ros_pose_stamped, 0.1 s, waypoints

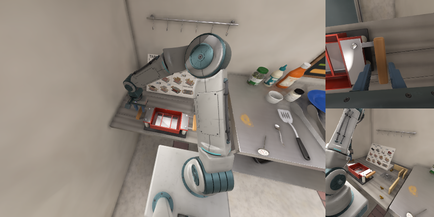R 357 382 136, -1 1 -100, 5 100 1, 34. Base. Camera -6 164 717, 56 11 -82, 19 -98 0
pose: {position: {x: 0.3573, y: 0.3820, z: 0.1362}, orientation: {x: -0.027, y: -1.000, z: -0.003, w: 0.004}}
gripper: {position: 0.0345}
base: {forward: 0.0000, left: 0.0000, turn_left: 0.000}

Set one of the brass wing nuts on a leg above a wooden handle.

pose: {position: {x: 0.4135, y: 0.3011, z: 0.1562}, orientation: {x: -0.197, y: -0.980, z: -0.005, w: 0.021}}
gripper: {position: 0.0285}
